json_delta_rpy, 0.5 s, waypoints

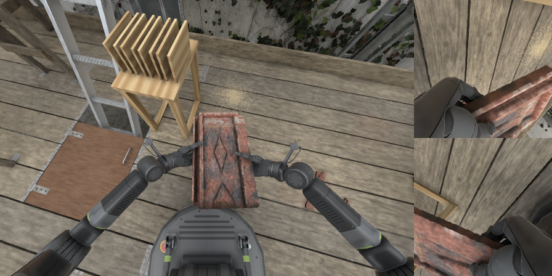R 453 -132 434, 42 90 -9, -1 -9 -100, 26, tips 16 30 126, 22 73 129, 3 71 128, -13 69 124, -27 68 109. L 500 30 434, 50 -87 4, -6 1 100, 25, tips 17 -33 126, 22 -74 128, 4 -72 129, -14 -69 123, -28 -68 109. Base. Head 0 40. Camera 311 -1 1008, 36 0 -93, 0 -100 0

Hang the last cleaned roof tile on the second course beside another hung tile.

{"right": {"position": {"x": 6.0, "y": 0.0, "z": 8.0}, "rotation": {"roll": 0.5, "pitch": -2.5, "yaw": -0.4}, "grip": 0.11, "thumb": {"thumb_x": -1.5, "thumb_y": 25.0, "thumb_z": -8.4}, "index": {"index_x": -0.8, "index_y": -13.4, "index_z": -2.3}, "middle": {"middle_x": 0.6, "middle_y": -8.6, "middle_z": -2.5}, "ring": {"ring_x": 1.0, "ring_y": -8.9, "ring_z": -2.3}, "little": {"little_x": 1.0, "little_y": -7.1, "little_z": -0.6}}, "left": {"position": {"x": 8.0, "y": 0.0, "z": 12.0}, "rotation": {"roll": -1.0, "pitch": -3.6, "yaw": 0.5}, "grip": 0.11, "thumb": {"thumb_x": -1.4, "thumb_y": -22.5, "thumb_z": -7.6}, "index": {"index_x": -0.5, "index_y": 14.6, "index_z": -2.1}, "middle": {"middle_x": 0.9, "middle_y": 14.4, "middle_z": -4.2}, "ring": {"ring_x": 1.5, "ring_y": 11.3, "ring_z": -2.7}, "little": {"little_x": 0.2, "little_y": -0.3, "little_z": 0.0}}, "head": {"pan": 0.0, "tilt": 0.1}}
